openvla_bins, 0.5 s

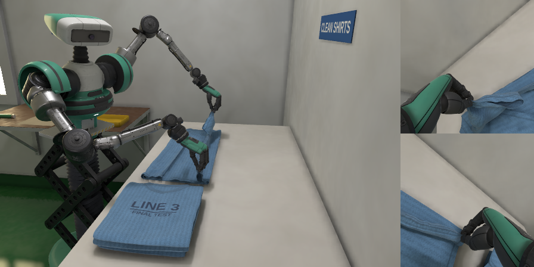R 0 133 1217, 8 95 31, 99 -3 -17, 0, tips 15 38 125, 22 49 125, 8 48 126, -13 47 122, -28 49 109. L 71 -127 1656, -2 95 32, -99 -6 13, 0, tips 14 -44 125, 21 -52 126, 1 -50 125, -12 -47 121, -28 -49 109. Base. Camera 589, 0 -95 -32

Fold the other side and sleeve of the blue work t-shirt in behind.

133 126 126 127 127 130 0 128 128 128 128 128 128 128 128 128 128 128 128 128 128 128 148 122 124 128 127 132 0 128 128 128 128 128 128 128 128 128 128 128 128 128 128 128 128 128 128
